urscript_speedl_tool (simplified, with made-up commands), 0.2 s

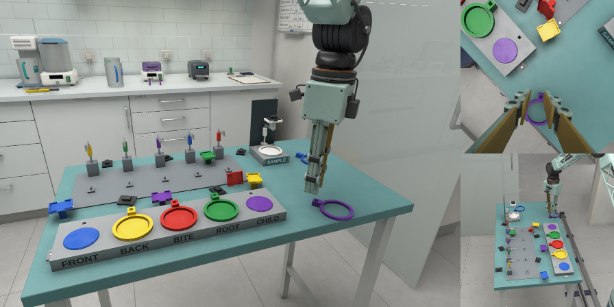R 213 341 611, -2 100 -1, 50 2 87, 32. Base. Camera 411, 1 41 91, 100 -2 0

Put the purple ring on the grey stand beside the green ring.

speedl(in_tool([-0.044, 0.037, 0.003, 0.00, 0.00, -0.06]), a=5)
rq_move(209)
set_base([0.000, 0.000, 0.00])
